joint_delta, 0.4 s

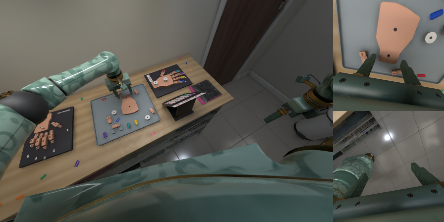R joints -47 56 57 124 115 -123 46, 236 -523 132, 0 0 -100, 0 -100 0, 110. L joints 76 19 -83 64 102 -98 88, 571 138 44, 0 1 -100, -22 98 1, 63. Torso joints 329. Base. Camera 134 -14 548, 48 -10 -87, -21 -98 0

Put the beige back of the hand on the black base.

L486494500484483518484500 B500500500
